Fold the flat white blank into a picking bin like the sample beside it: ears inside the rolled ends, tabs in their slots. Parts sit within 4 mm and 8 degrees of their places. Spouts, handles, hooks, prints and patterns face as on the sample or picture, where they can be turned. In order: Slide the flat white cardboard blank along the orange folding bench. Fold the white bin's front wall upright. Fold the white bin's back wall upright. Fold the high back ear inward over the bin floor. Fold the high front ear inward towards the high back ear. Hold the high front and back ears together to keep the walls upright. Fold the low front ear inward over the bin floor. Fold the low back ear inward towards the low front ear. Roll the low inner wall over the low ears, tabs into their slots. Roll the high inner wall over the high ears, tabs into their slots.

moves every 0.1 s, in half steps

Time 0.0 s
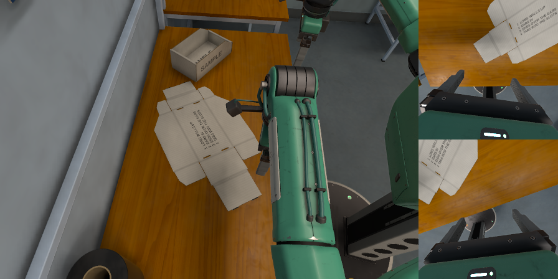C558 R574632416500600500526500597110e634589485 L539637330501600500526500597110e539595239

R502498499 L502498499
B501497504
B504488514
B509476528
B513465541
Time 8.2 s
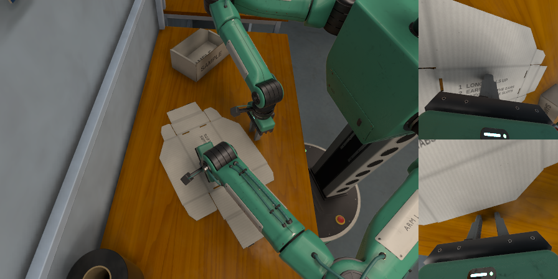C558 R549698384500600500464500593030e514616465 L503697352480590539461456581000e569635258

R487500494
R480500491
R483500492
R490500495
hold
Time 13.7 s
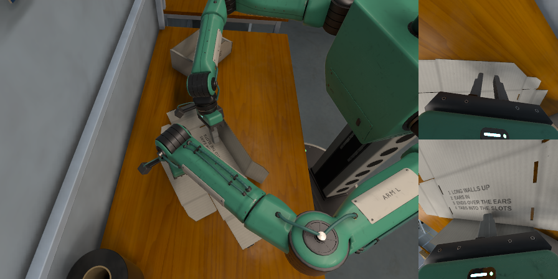C558 R513695374524591465459542581000e519625482 L478692345495599513462486591030e555626276

R504524500 L421514476474508488500e447488611
R503524501 L437516478479506492500
R503518501 L465522486486504497500
R503518501502500499500 L490528495
L501524497
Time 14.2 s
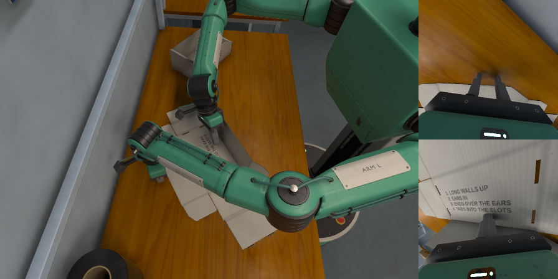C558 R514697374524590464459543581000e519626482 L467697341501600500465500594030e547625296

L501516497
R503516501
hold
hold
R503520501 L511502498
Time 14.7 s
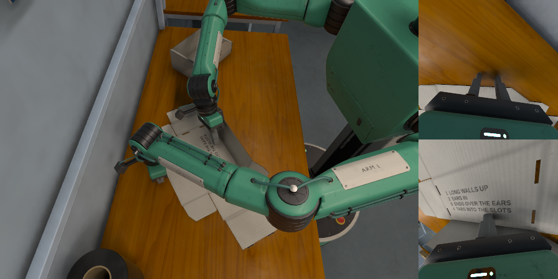C558 R514697374524590464460543581000e519627482 L467698341500600500465500594030e547626297

R503524501 L521500499
L523498502
L517498504
hold
L507500503
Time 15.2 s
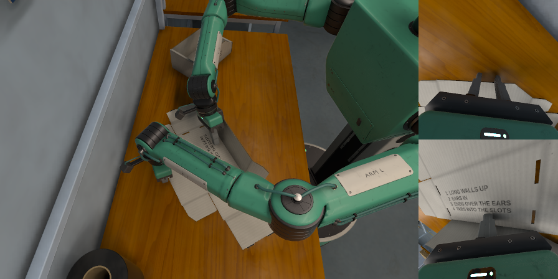C558 R514697374524590464460543581000e519627482 L471698342499600500464500593030e548626292

hold
hold
L507498503506502501500
L507496503512502504500
L507494503516502507500
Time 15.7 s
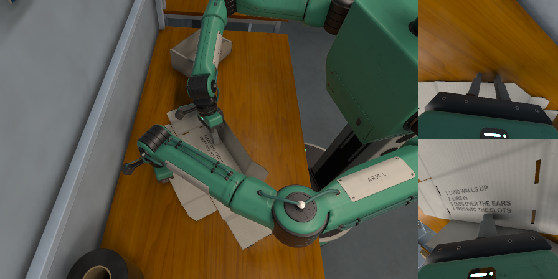C558 R514697374524590464460543581000e519627482 L471697342496600505464494593030e549627289

L507494503519500507500
L509496504513488501500e509504480
L510498505507476496500e501500497
L506498506504472495500e498500504
L502498503504472495500
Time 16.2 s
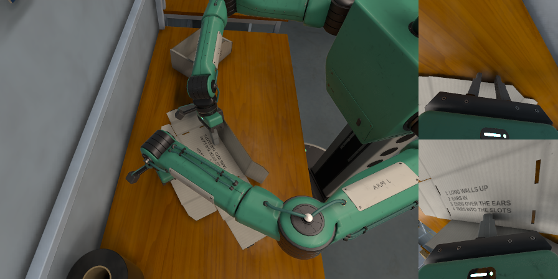C558 R514697374524590464460543581000e519627482 L471697341492599512448486584030e551627284

L503494505504482495500
L506488506
L507480507
L510470508
L514462510
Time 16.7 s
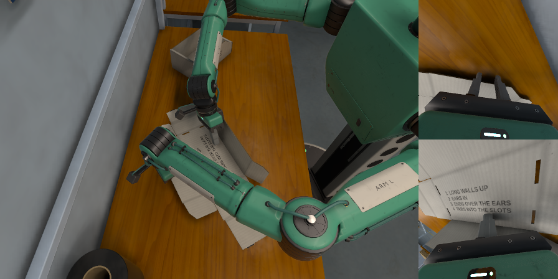C558 R514697374524590464460543581000e519627482 L472692342493599512444486582030e551625283

L517456513501500497495
L527452516
L535452518502500499484e505474485
L546456521502504499500e511472476
Re497506492 L559466522500508500492
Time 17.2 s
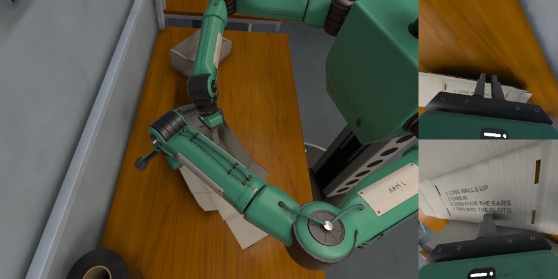C558 R514697374524590464460543581000e519627482 L480680345493599512446486583006e553618278

L570482517500510500500
L577494513500512500495
L578510500500512500500
L576518493500510500500
L571522489
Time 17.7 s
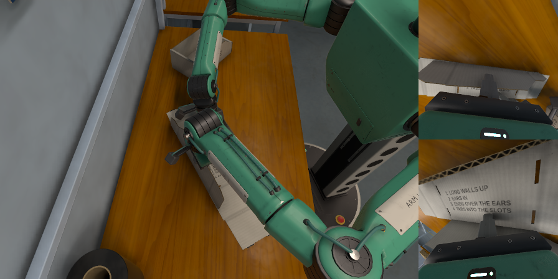C558 R514697374524590464460543581000e519626482 L500680346492599512454486588000e560617267

L565524487501502497500
L556528491
L543530497
L530530502
L520530506
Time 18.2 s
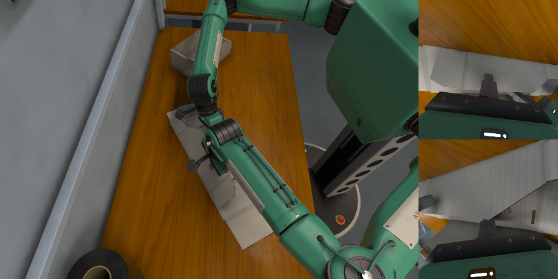C558 R514697374524590464460543581000e519626482 L511686345492599513454485588000e565620261

L517534508
L515540509
L513538509
L510538508
R502524499 L509536506e494508509
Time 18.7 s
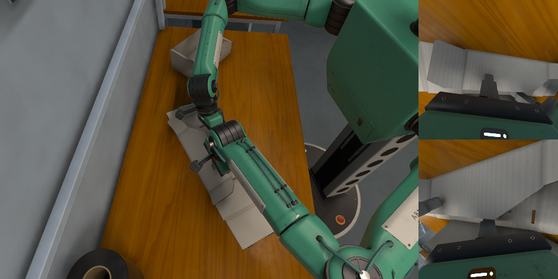C558 R514697374524590464459543581000e519626481 L513689346492599512454485588000e565622261

Le495512508
hold
hold
hold
hold
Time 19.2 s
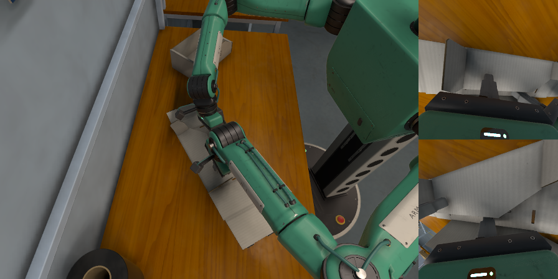C558 R514697374524590464459543581000e519626481 L514691346494599512455486588000e565623261

hold
hold
hold
L497508502
L491492496
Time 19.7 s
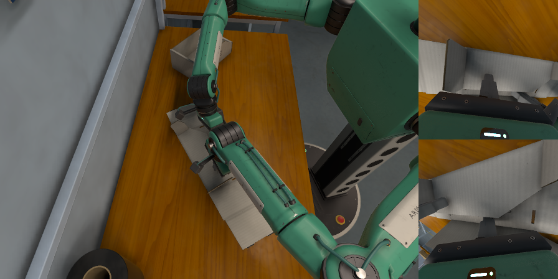C558 R514697374524590464459543581000e519626481 L514691346494599512455486588000e565623261

L479474489
L463458476
L450452465
L440466453497500499500e497476502
L435488442496500498500
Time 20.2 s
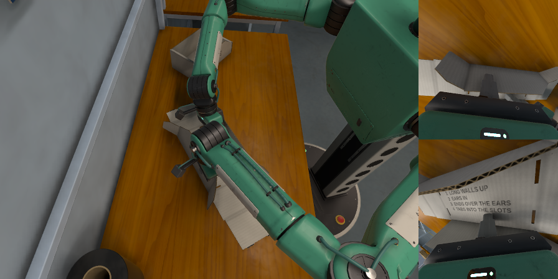C558 R514697374524590464460543581000e519626482 L502682337495599511454488588000e564618261

L447514434494500499500
L465536430493500497500
L494548430493500497500
L519548436
L540536447502500503500e543514456
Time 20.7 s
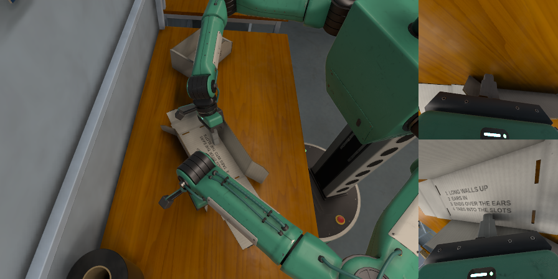C558 R514697374524590464460543581000e519626482 L499692319496600507454492589000e568622257

L554524461509498506500e559510444
L561512480518500510500e569514440
L564508500524500511500e573518443
L552500515517500508500
L539498528
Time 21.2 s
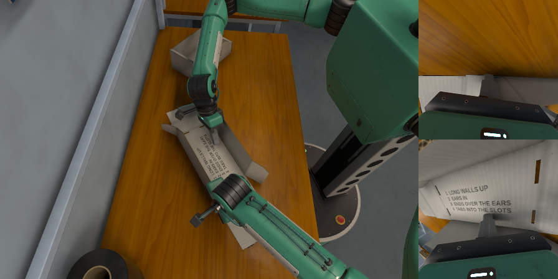C558 R514697374524590464459543581000e519626482 L514694318488597522455476586000e585625243

L526494538493500497500
L517494541486500492500
L505494546481500488500
L497494547478500488500
L493496545479500489500
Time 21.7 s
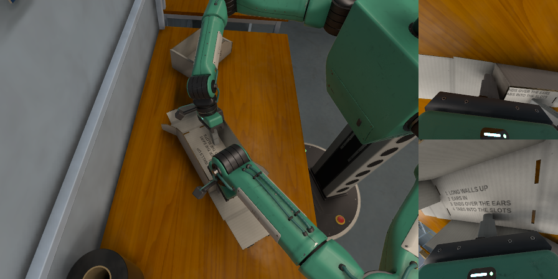C558 R514697374524590464460543581000e519626481 L517693329496600506454493588000e574622251

L488498541482500490500
L480500539
L472502534
L464502522e474500533
L458500512e478494528
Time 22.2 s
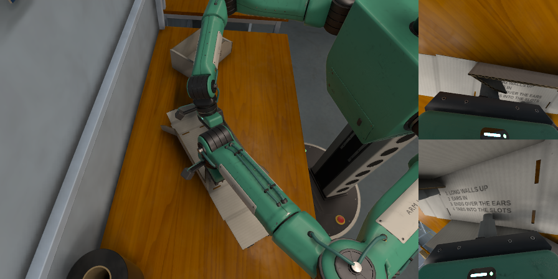C558 R514697374524590464460543581000e519626481 L509693338500600500454500589000e563621263

L464500504e486498518
L477500498
hold
L495500496
hold
hold
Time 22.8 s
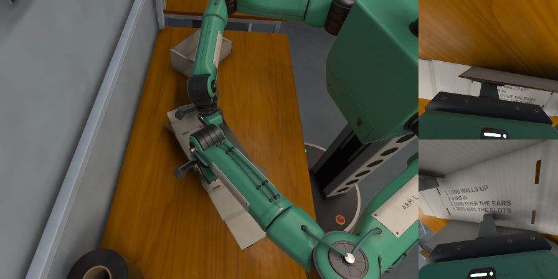C558 R513697374524590464460543581000e519626481 L506693338500600500454500589000e561621266

L513490506
L534476516
L551458525
L559442527500502500500
L560430524
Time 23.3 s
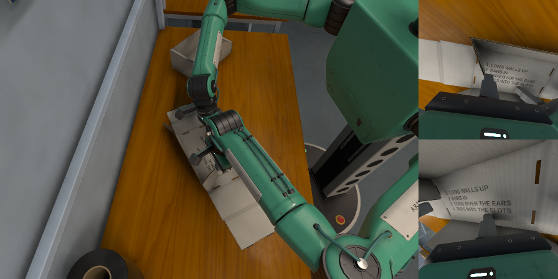C558 R513697374524590464460543581000e519626482 L517682343500600500455500589000e562617264

L559424519e508460490
L569440520502500499500e510466489
L583462526503500501500e510480489
L592484530506500501500e510494489
L590500526507500503500e510504489
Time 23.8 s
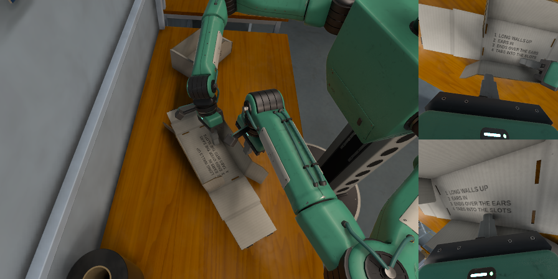C558 R513697374524590464460543581000e519626481 L536671350498600502455497589000e565610261

L571534507506500501500e514522482
L544564487504500500500
L523580473503500501500
L514582465504500502500
L506568449507500503500
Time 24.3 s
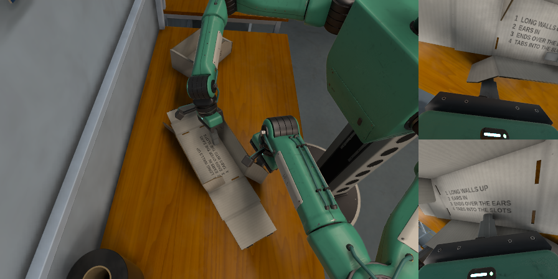C558 R513697374524590464460543581000e519626481 L548689345496600507455492589000e571620254

L497552436510500505500
L479532437518500510500
L463514445524500511500e579512445
L456502464517500508500e545498470
L454496484504500502500
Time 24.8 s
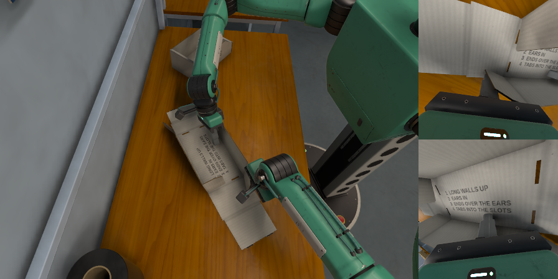C558 R513697374524590464459543581000e519626482 L541695331489597522456476586000e590625240

L453494501493500497500
L457492511487500494500
L461492520480500491500
L464494530476498489500
L471498533479498489500
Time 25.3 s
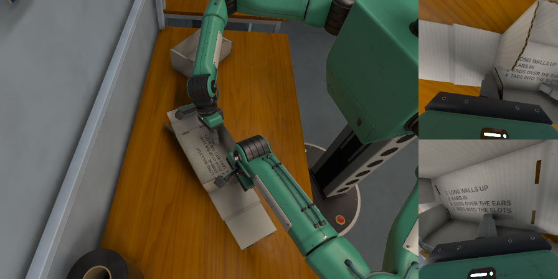C558 R513697374524590464460543581000e519626481 L530693336497600506454494589000e575622251

L475498532483500492500
L481500538
L490502544
L503502543500500500500e474498530
L513500539
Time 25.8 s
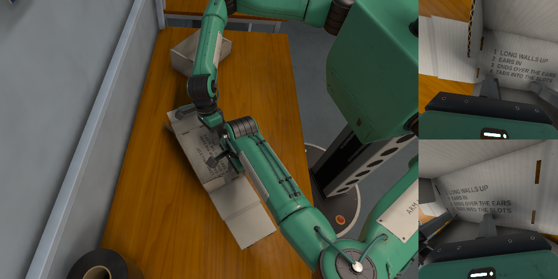C558 R513697374524590464460543581000e519626481 L527693347500600500454500589000e563621263

L516498530
L513500518
L510500508
hold
hold
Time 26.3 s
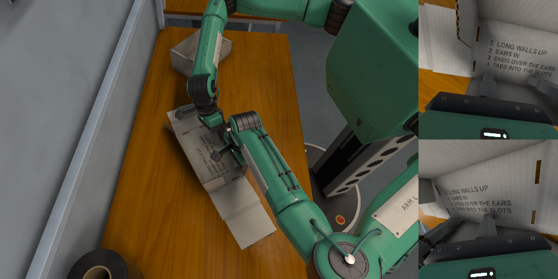C558 R513697374524590464460543581000e519626482 L529693350499600500454500589000e561621265

L486490492
L467480481501500497510
L457462473502500499506
L456442468
L473424468500500500509
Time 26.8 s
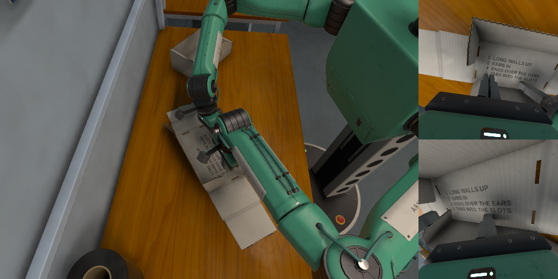C558 R513697374524590464460543581000e519626482 L520683344500600500454500589002e563617263

L493420467500500500533e518452479
L509444459e525466472
L518482453499500498511
L515532464
L508570479
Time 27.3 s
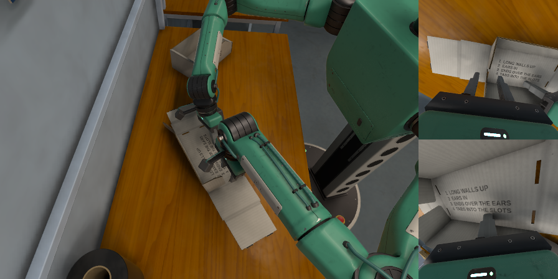C558 R513697374524590464459543581000e519626481 L522678334500600500454500589042e569612256

L502582492
L499574498500500500480
L497554507e492526510
L495532510499500503478e490510511
L496516509
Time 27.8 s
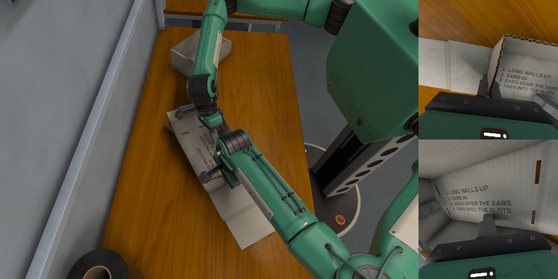C558 R513697374524590464460543581000e519626481 L522694335500600500455500589005e568620257

L497506507500500500500
hold
hold
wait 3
L498500501
hold
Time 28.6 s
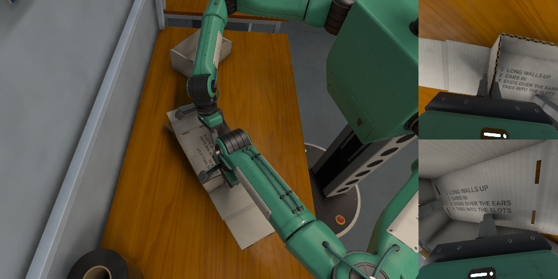C558 R513697374524590464460543581000e519626481 L521694336500600500455500589005e567621258

hold
hold
L500500500500500500497
hold
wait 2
L500504500
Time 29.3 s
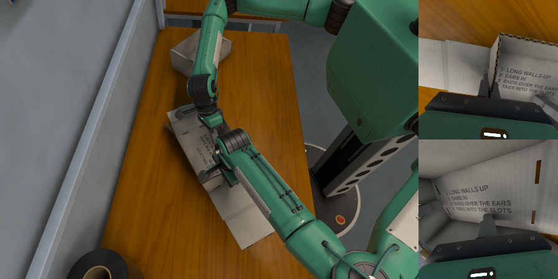C558 R513697374524590464460543581000e519626481 L521694336500600500455500589002e567621258

L500512500500500500505
L500522500
L501532497
L500536496502500499505
L497528495
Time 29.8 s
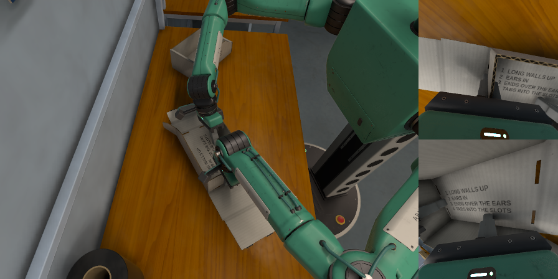C558 R513697374523590464459543581000e519626481 L522697336500600500455500589003e567623259

L497530495
hold
hold
L497514495500500500490
L497500495500500500519
L497496495
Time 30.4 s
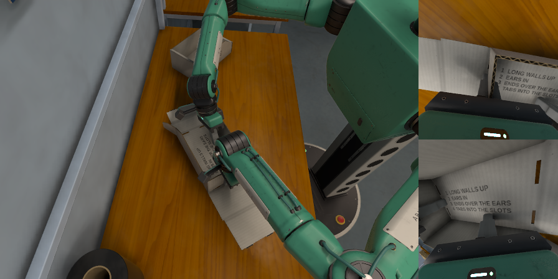C558 R513697374524590464460543581000e519626481 L522697336500600500455500589003e567623259

L497492495501498502521
L502486496
L508484497500500500500
hold
L502496499
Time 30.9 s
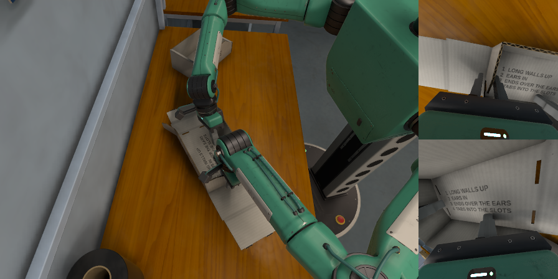C558 R513697374524590464460543581000e519626481 L522694336500600500454500589024e568622257

L502500499
hold
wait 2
L497502499500500500496
L494504499500502500483
hold
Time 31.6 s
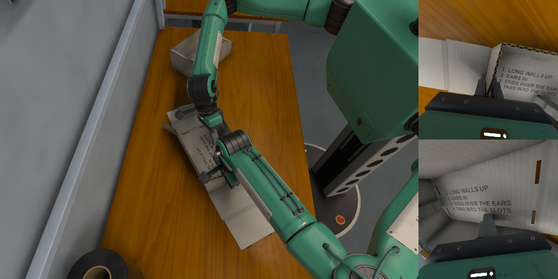C558 R513697374524590464460543581000e519626481 L522695335500600500455500589004e568622257

L499502503
hold
L500500500
hold
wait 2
L500500500500500500497
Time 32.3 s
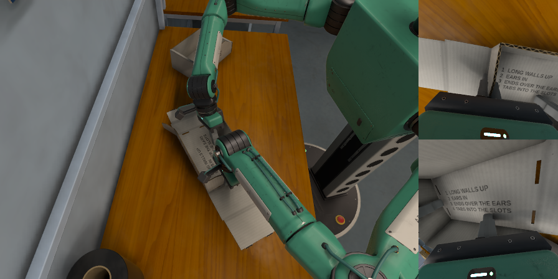C558 R513697374524590464460543581000e519626481 L521695336500600500455500589004e568622258

hold
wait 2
L500504500
L500512500500500500505
L500520500e498502501
L502526499e498510504
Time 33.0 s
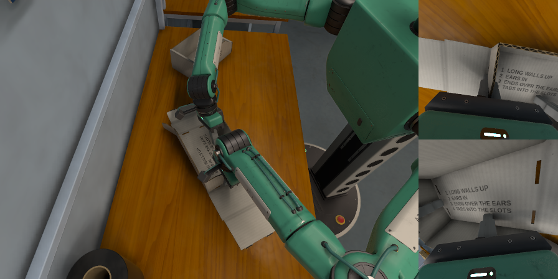C558 R513697374523590464459543581000e519626481 L521695336500600499455500589003e567621258

L501534497e499518503
L498530497502500499505
L497530495
hold
hold
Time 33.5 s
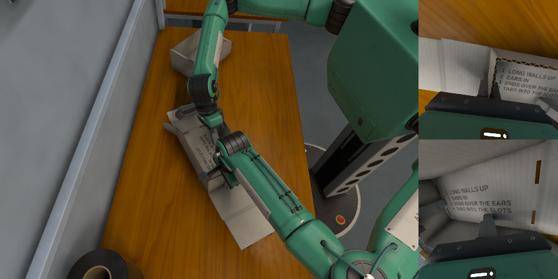C558 R513697374523590464459543581000e519626481 L522697336500600500455500589003e567623258

L498514494500500500490
L498500494500500500519
L498496497
L498492497500498500521
L503488498
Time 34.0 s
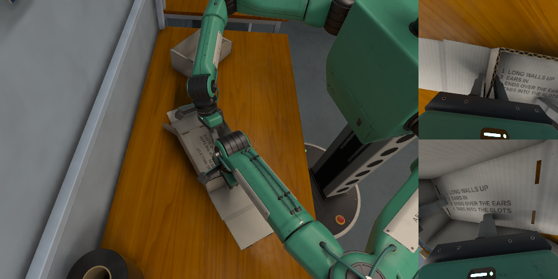C558 R513697374524590464460543581000e519626482 L521696336500600500454501589024e567622258

L507484496
L505488497
hold
hold
hold
L500504500500502500496
